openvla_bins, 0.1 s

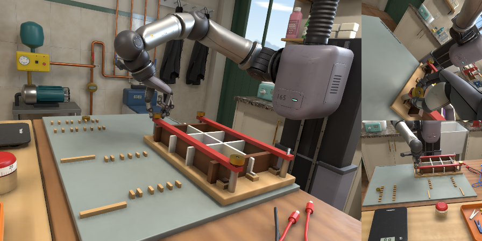R -67 -18 690, -12 96 26, 87 -2 48, 18, tips 11 24 104, 20 54 105, 5 55 105, -8 36 47. Base. Camera 261, 12 -96 -25

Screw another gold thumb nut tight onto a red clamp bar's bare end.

128 128 128 127 132 129 11 128 128 128 128 128 128 128 128 128 128 128 128 128 128 128
